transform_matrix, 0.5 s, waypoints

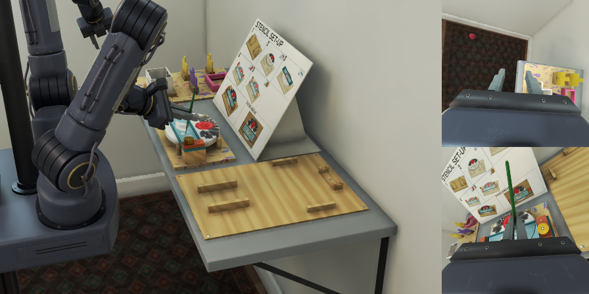R 389 51 124, 85 24 -47, -2 -87 -49, 5. L 248 600 164, 23 49 -84, 96 0 27, 45. Base. Camera 42 -1453 838, 25 85 -47, 96 -29 -1
right matrix: 0.528 -0.025 0.849 0.389 -0.429 -0.870 0.241 0.051 0.733 -0.492 -0.470 0.124; gripper: 0.005
left matrix: -0.135 0.963 0.232 0.248 0.871 0.004 0.491 0.600 0.472 0.268 -0.840 0.164; gripper: 0.045
base: 0.000 0.000 0.000

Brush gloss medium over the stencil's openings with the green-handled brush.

right matrix: 0.532 -0.026 0.846 0.394 -0.434 -0.867 0.246 0.050 0.727 -0.498 -0.473 0.123; gripper: 0.000
left matrix: -0.135 0.963 0.231 0.248 0.871 0.004 0.492 0.600 0.473 0.268 -0.839 0.164
base: 0.000 0.000 -0.001
